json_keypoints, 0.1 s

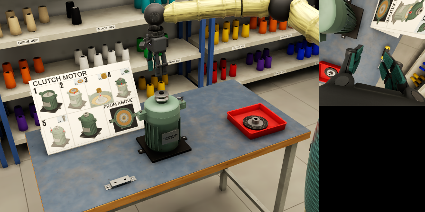R 912 -149 247, -1 1 -100, 94 -34 -1, 56. Base. Camera -16 837 882, 59 -63 -52, -74 -67 -3
{"arm": {"points": [913.8, -149.7, 367.5, 876.7, -135.9, 247.9, 948.3, -162.0, 247.0]}, "base": [0.0, 0.0, 0.000]}

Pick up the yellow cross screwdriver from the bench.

{"arm": {"points": [951.8, -185.0, 350.2, 915.7, -171.8, 230.3, 987.2, -197.9, 230.1]}}
